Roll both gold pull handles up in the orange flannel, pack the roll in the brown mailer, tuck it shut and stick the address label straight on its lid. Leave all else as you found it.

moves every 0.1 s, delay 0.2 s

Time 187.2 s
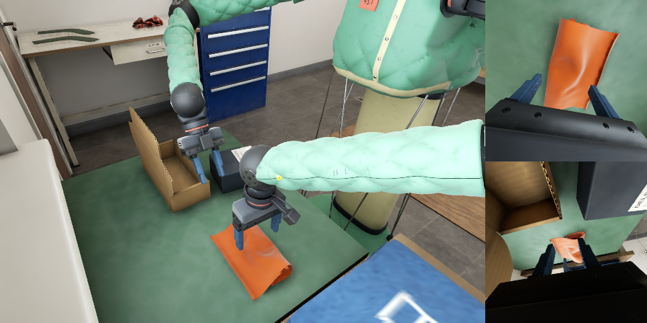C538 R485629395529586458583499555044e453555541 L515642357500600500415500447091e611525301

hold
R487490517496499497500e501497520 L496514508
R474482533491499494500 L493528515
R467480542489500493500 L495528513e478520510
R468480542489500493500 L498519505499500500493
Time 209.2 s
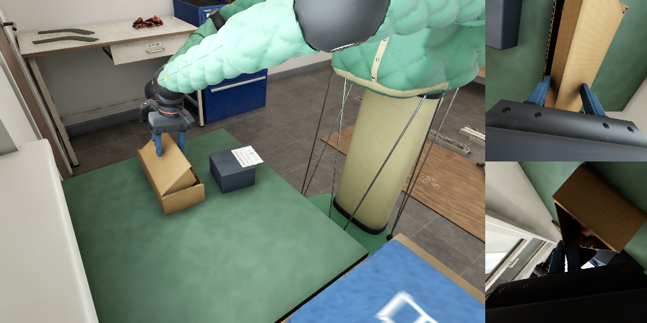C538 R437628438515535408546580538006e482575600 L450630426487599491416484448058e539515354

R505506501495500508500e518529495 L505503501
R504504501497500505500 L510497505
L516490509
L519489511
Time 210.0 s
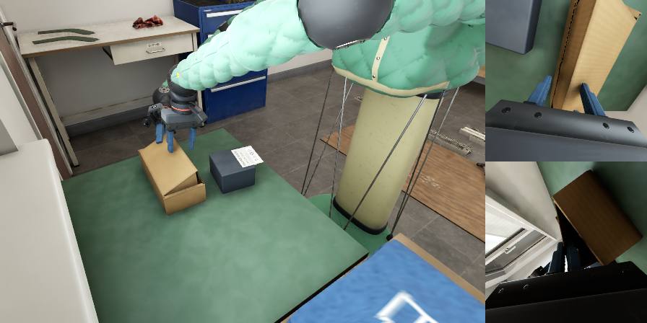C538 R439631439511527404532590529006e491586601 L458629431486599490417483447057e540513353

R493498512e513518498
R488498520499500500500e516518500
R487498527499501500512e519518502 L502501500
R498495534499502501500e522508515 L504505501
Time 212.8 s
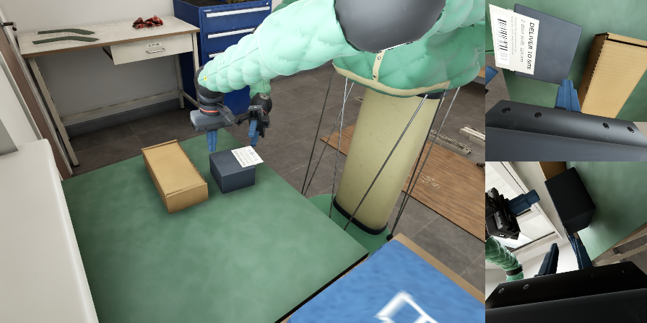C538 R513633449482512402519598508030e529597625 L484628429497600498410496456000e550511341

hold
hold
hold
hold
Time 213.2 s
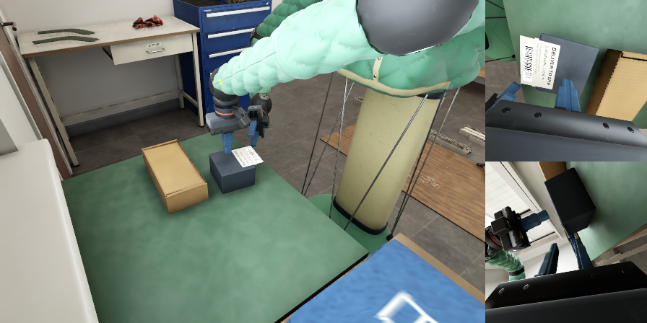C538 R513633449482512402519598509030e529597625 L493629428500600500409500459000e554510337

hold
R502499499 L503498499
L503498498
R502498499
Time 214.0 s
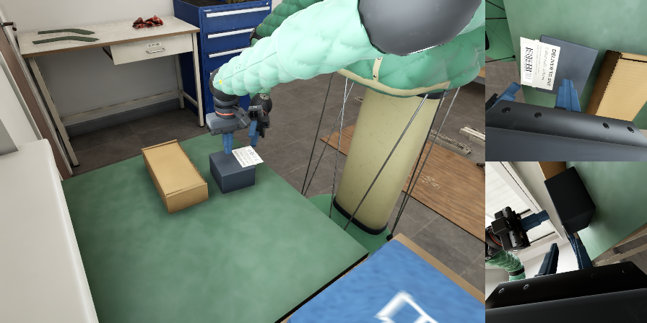C538 R513633449482512402519598509030e529597625 L494629427500600500409500459000e554510337

R498501477 L501522503
R498502477 L501518502
R498501485e483504484
R500500493e488501491
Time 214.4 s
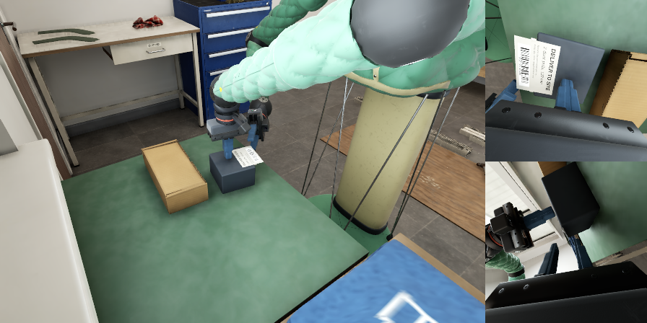C538 R512634443482512402519598508030e524599620 L494635428501600499409500459000e553514338

hold
hold
hold
R501499500500500500470
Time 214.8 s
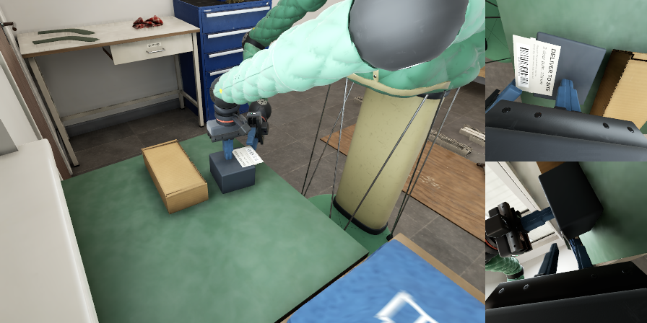C538 R511634440482512402519598508030e519600616 L494635428500600500409500459000e553515338

hold
hold
hold
R501498499501500499500
R501498499503500493500
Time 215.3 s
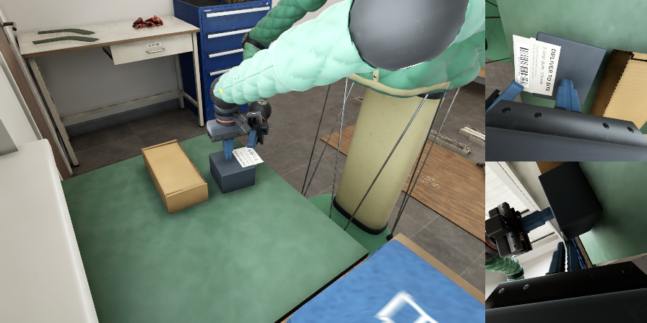C538 R511634440482512402519598508000e519600616 L494635428500600500409500459000e553515338

R501497499506500487500
R501496499507500484500
R501494499507499483500
R500493499507499484500
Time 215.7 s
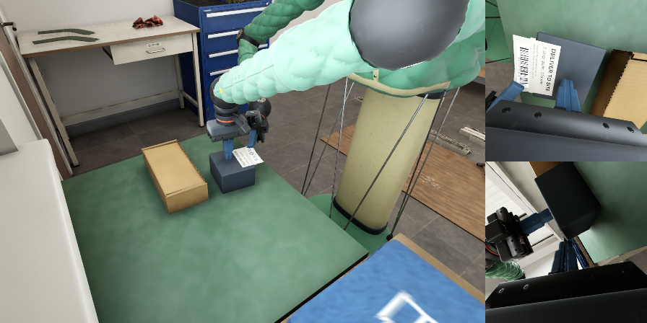C538 R511634440483518403529595513000e510594614 L494635428500600499409500459000e553515338

R500492499506500485500e473476491
R499490498505500486500e478479492
R499488498504499487500
R498486498502499492500
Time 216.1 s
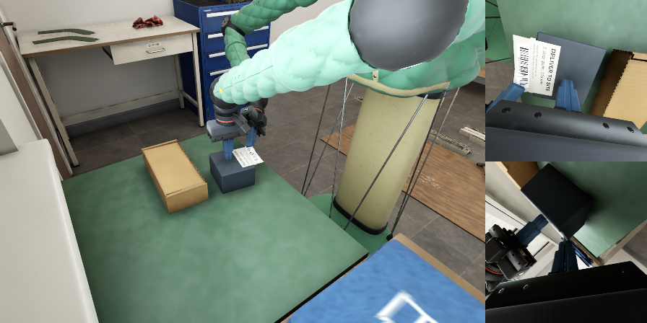C538 R511633440489533406552582524000e494581610 L494635428500600500409500459000e553515338

R498484498499500498500
R497488498e493493497
R497488497e490490495
R496487497e489488494
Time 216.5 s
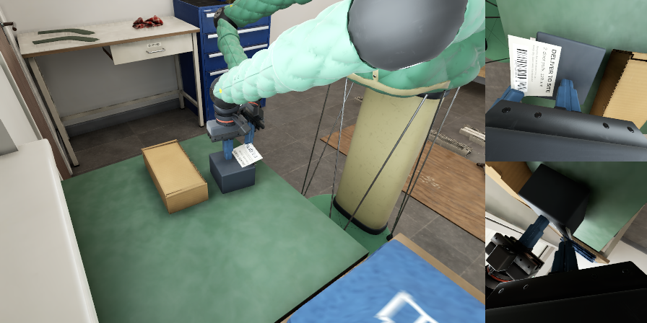C538 R510629439495539408562574528000e487573608 L494635428500600500409500459000e553514338

R497486498e488486495 L503499498
R498485499e488484495 L508486487e509492491
R500485499e489485495 L512473477e518481483
R502489499 L510476482e514485487
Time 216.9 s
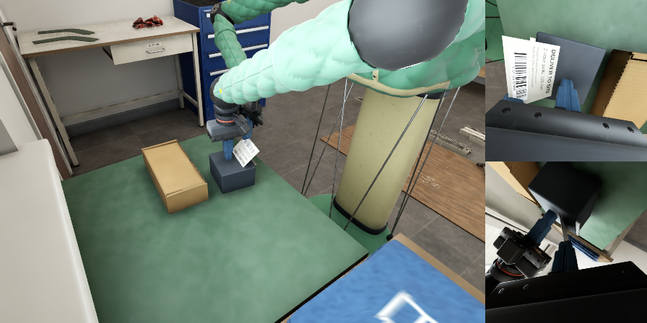C538 R508624439494538408561574527000e483568606 L494635428500600500409500459000e553515338

hold
L501498500
R500500500
hold
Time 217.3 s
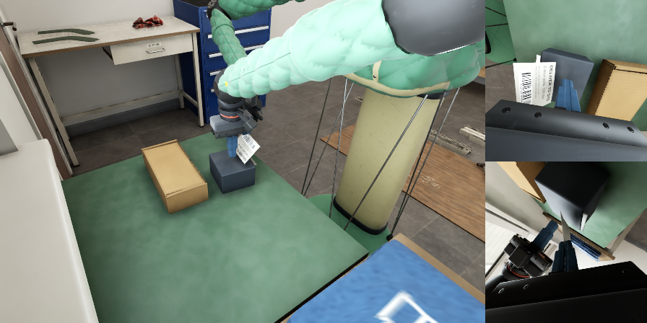C538 R508620438494538408561574527000e481564606 L497628422500600500409500460000e559508332

hold
R484498496500499500500e490487494 L490492494500499500500
R465497493500498500500e483476490 L477486489500498501500
R453498492500497500500e482473488 L467487486500497501500
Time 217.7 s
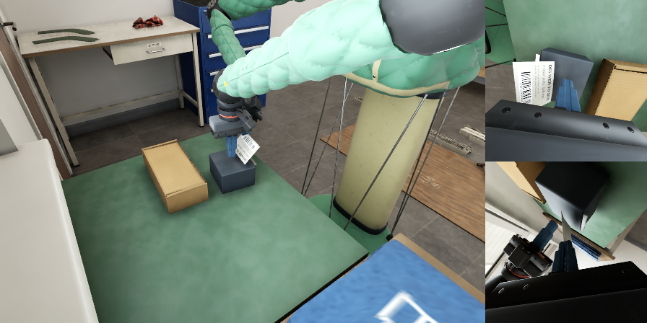C538 R507620438495538408561574527000e479562605 L496628421500600500409500459000e559508332

R450502492e482475486 L462494484
R448502492500498501500e482476484 L459496483499497501500
R448503492500497501500e485483484 L459497483499497501500
R447503491501497500500 L458498484500497502500
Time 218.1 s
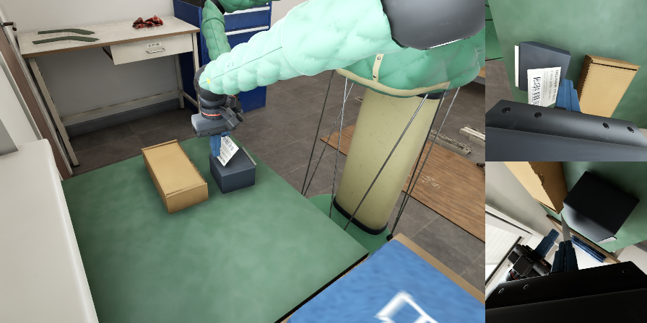C538 R489621435497538408561574529000e474553601 L483624416500600499410500457000e557507334

R449502491501498500500 L459500488500497502500
R450506492500498500500 L461504499499497502500e478517523
R454514494500498500500e505533491 L465508514e472517531
R468520498500498500500e509541493 L476508519499498501500
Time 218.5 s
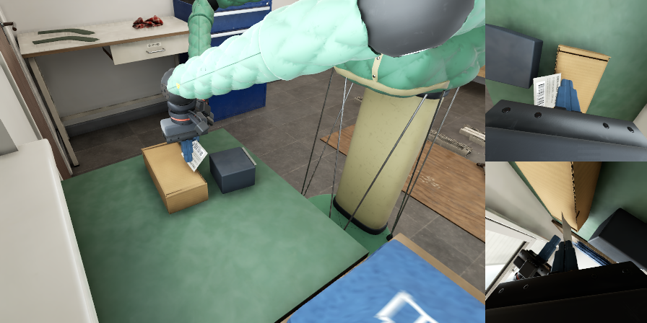C538 R462623431501538408559574532000e469550596 L462624409499600499412498452000e550512340

R488524502e510537495 L490503511
R501515502500500501500e508525497
R504505499500500501500e504515496
hold
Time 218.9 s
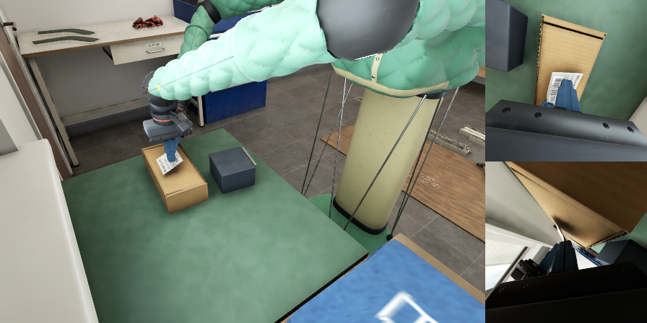C538 R451631430504538408559574533000e472560595 L453627415498600498414497450000e545514347

R502499499
hold
hold
hold
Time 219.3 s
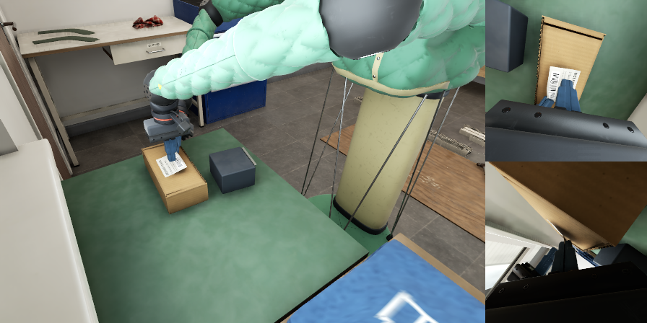C538 R452633430504538408558574533000e473562595 L454627414498600498414497450000e545514346

hold
L502498500
hold
L501499500
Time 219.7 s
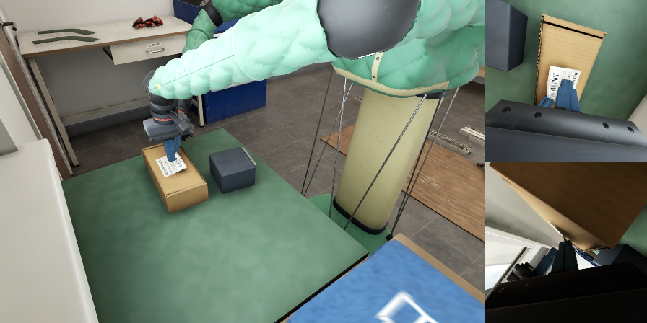C538 R451633430504538408558574533000e473562595 L453627414498600498414497450000e545514346

hold
L499500501
L491506505
L484513508
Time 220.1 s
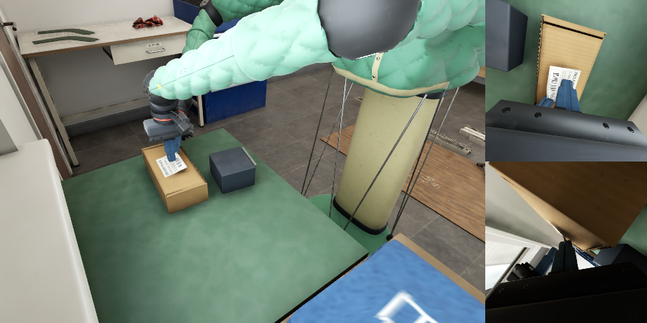C538 R452633430504538408558574533000e473562595 L453627414498600498414497450000e545514347

L483518509
L487519507
L493514504e491517515
L499507501
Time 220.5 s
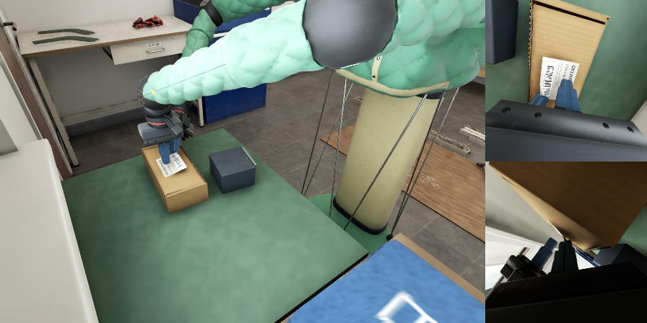C538 R452633430504538408558574533000e473562595 L447632417498600498414497450000e541520352

L501502499
L502501499
hold
R502498500500500500512
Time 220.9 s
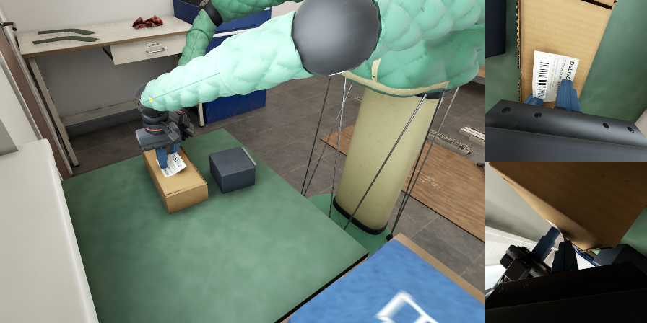C538 R452633430504538408558574533000e473562595 L445637418498600498414497450000e539523355

hold
hold
hold
R501498501
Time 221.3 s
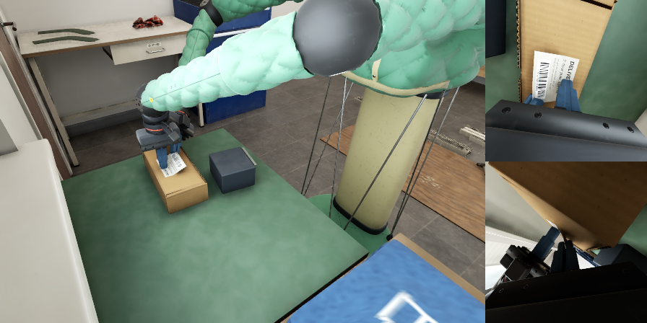C538 R452633430504538408558574533012e473562595 L445637418498600498413497450000e539523355

R501496505
R500493511 L501501500
R500489519
R500486527
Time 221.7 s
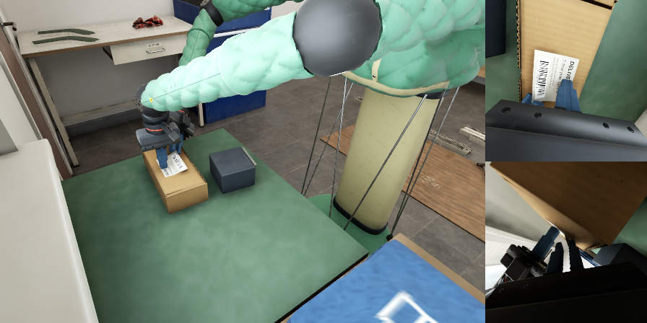C538 R452633431504538408558574533012e474562596 L445637418498600498413497450000e539523355

R499480535
R499476540500499500518 L504500501
R499475534 L513496507
R501476527500500500500 L520494511
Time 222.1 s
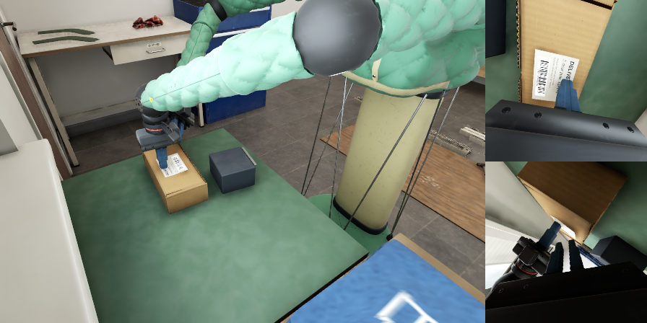C538 R451627443504538408558574533012e479558607 L445637418498600498413497450000e539523355

R501476524 L515498507
R501477523 L506505502e498507505
R500477524
R500479522 L503500502
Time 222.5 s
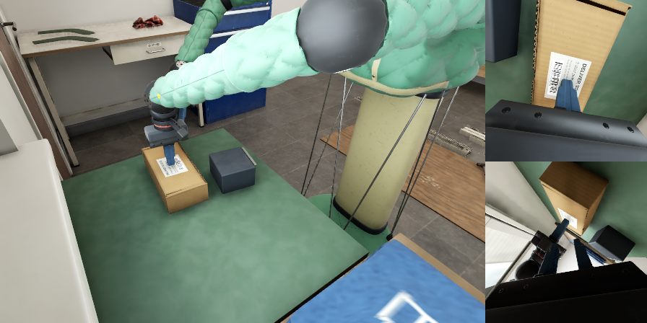C538 R451617456504539408558574533030e485549618 L451636421497600498414496450000e541522353

R500488512 L512496506
R500494503 L519494509
R502498499 L514499507
L505505502
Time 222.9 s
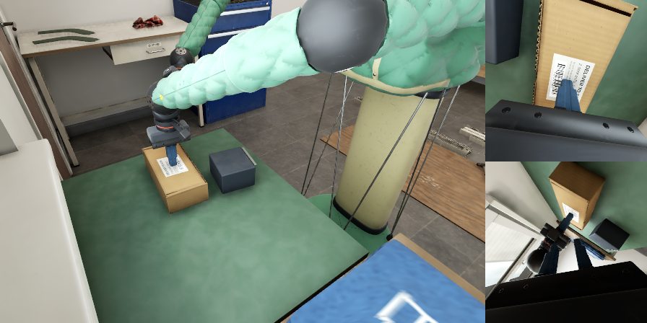C538 R450609465504539408558574533030e490541625 L453637423497600498414497450000e541521353

L502504500
L500500503
L493496514e489504517
L488493523e484506524
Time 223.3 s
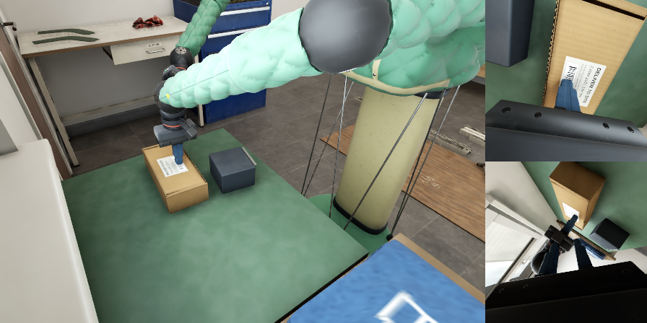C538 R450609465504538408558574533030e490541625 L456638425497600498414497450000e541521352

L491498517e489509518
L498504506e494511511
L501503499e497508506
L500500497
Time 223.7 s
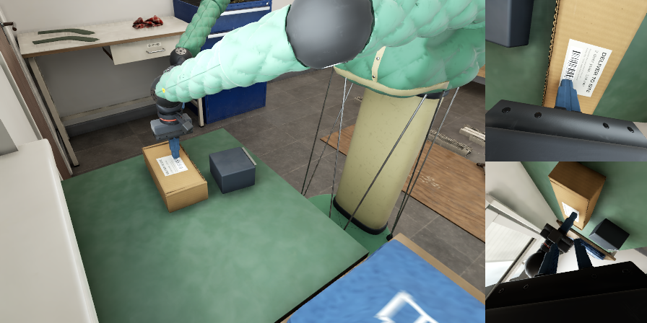C538 R450610465504538408558574533030e490542625 L452637432498600498413497450000e537522358

L491496493
L484492489
L489498493
L497504497
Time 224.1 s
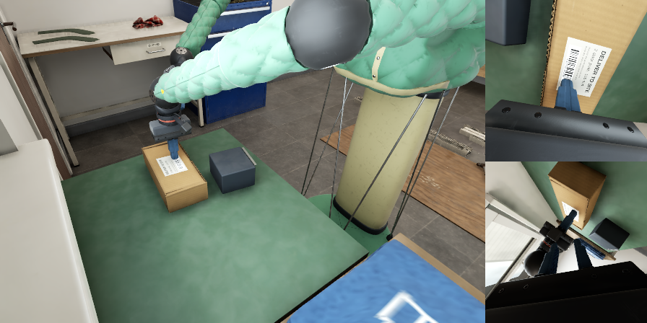C538 R450609465504538408558574533030e490541625 L450637430498600498414497450000e537522358

L502504500
L500500499
L491496494e495507509
L484493490e495505510
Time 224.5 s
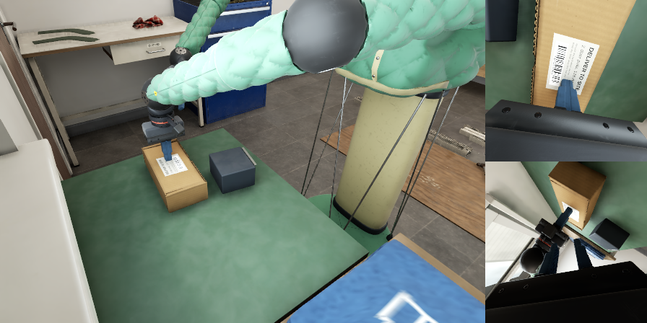C538 R450609465504538408558574533030e490541625 L447637428498600498414497450000e537524359

L489497493
L498504498
L502505499
L504500496
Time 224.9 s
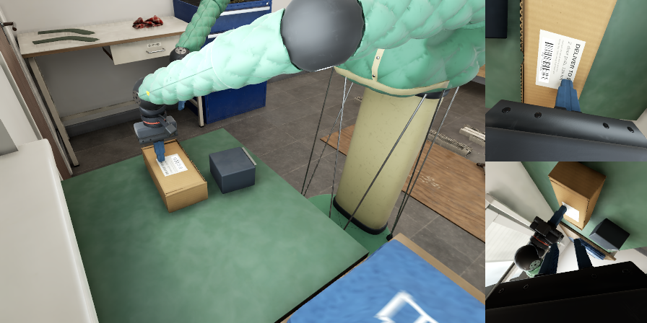C538 R450609465504538408558574533030e490541625 L442636426498600498414497450000e536524360

L510496485
L515493476
L511498482e505502492
L505504495e498507504
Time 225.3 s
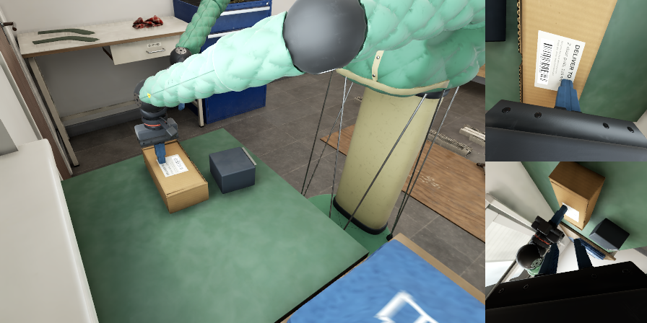C538 R450609465504538408558574533030e490541625 L443637423498600498414497450000e538524358

L502504501e495509508
L502500498
L509496486
L515493476
